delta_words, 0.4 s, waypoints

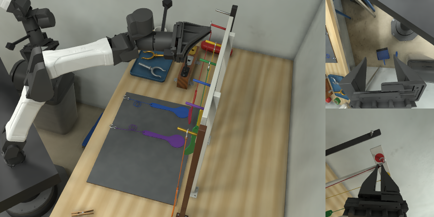R 150 587 764, 98 -11 -17, -17 -90 -39, 9. L -469 970 983, 20 92 -33, -92 30 27, 75. Camera 1080, 3 78 63, 100 -4 0

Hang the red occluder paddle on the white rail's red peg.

R right 16 down 4 near 9 tipaway 0 close 9 L right 0
